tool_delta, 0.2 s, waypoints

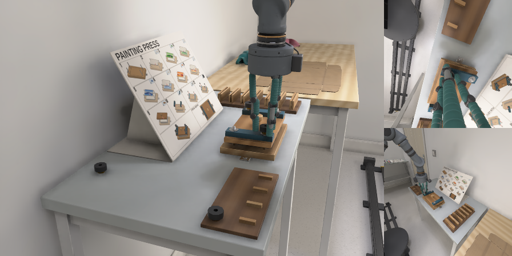R 175 336 832, 0 100 0, -77 0 -64, 34. Base. Camera 416, -1 37 93, 100 2 0

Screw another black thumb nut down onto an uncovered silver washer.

R500500500500500534466 B500500500
